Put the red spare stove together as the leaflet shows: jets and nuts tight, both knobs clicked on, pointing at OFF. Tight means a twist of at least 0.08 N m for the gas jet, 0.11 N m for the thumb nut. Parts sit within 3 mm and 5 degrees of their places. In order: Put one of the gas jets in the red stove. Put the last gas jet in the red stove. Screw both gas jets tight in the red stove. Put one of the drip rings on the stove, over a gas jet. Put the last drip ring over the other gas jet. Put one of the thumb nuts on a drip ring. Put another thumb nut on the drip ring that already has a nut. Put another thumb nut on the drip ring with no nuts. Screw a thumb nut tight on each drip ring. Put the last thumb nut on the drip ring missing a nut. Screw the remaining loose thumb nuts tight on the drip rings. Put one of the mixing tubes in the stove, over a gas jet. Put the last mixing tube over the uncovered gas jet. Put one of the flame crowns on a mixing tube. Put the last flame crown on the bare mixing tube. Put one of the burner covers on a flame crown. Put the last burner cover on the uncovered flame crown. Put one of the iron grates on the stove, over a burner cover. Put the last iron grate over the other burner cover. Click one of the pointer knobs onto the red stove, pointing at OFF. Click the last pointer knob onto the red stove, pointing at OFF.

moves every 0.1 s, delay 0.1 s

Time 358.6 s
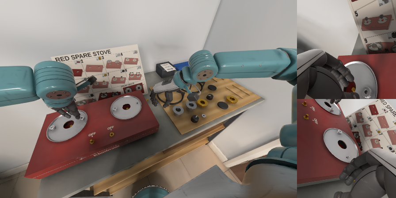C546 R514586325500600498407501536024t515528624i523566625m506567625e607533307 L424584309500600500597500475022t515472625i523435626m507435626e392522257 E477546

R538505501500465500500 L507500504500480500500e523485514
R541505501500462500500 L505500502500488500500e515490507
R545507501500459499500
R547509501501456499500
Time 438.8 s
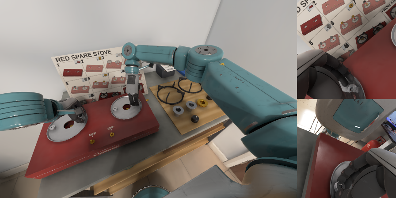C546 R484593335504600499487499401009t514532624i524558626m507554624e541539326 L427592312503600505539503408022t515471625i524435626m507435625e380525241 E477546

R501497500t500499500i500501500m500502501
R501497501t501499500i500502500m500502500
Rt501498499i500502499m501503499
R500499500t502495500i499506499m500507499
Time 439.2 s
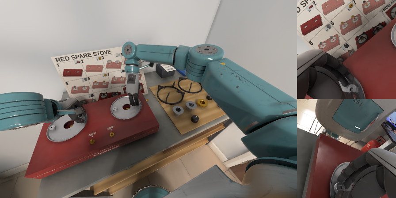C546 R484592335505600499487499401014t512530624i524560626m507558626e542539326 L427592312503600505539503408022t515471625i524435626m507435625e380525242 E477546

R500499500t502497500m499508499
Rt502500500i500503500m499505500
Rt501502500m499501501
hold
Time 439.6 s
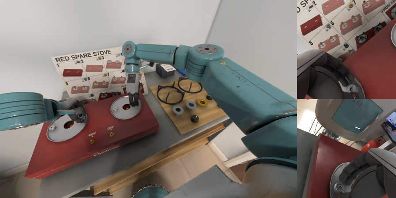C546 R484591335505600499487499401023t515528624i524565625m507566625e542539326 L427592312503600505539503408022t515471625i524435626m507435625e380525242 E477546

R500500500501500499500
R500500500502500497500
R500499500501489496500
R500498500498469497500
R499499500496454498500e454498486
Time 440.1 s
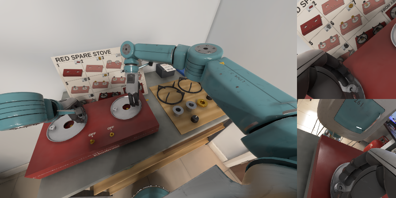C546 R484591335508600501492501400022t515529624i524565625m506565625e539538326 L427592312503600505539503408022t515471625i524435626m507435625e380525242 E477546

R499502499496450498500e454488483
R500503500497458498500e464481483
R501501500498477498500
hold
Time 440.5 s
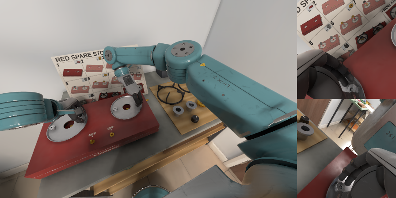C546 R484592335510600501553495415022t515529624i524565625m506565625e522534319 L427592312503600505539503408022t515471625i524435626m507435625e380525242 E477546

R500501501500499500500
hold
hold
R500501499499500502500t500501500i500498500m500498500
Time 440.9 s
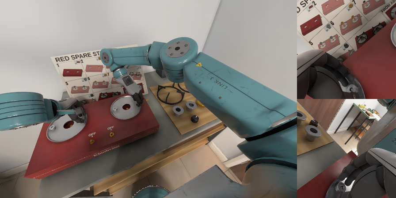C546 R485592335511599501559494419022t515529624i524565625m506565625e520534318 L427592312503600505539503408022t515471625i524435626m507435625e380525241 E477546

R500502498499500504500t500504500i500495500m500495500
R500502498i500495500m500495500
Rt500499500i500494500m500495500
R499502500499500501500i500494500m500495500
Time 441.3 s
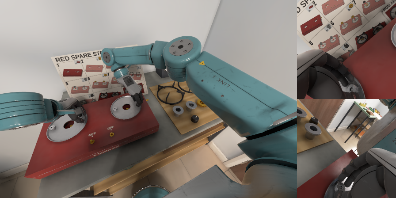C546 R484592335507600500559496419017t515530624i524562626m506561625e522533320 L427592312503600505539503408022t515471625i524435626m507435625e380525242 E477546

R500502500499501501500i499493500m500495500
R500502501500504501500i499492499m500495500
R499503501501506500500i499498499m500494500
R499503501501508500500t501507499i499494498m500497499
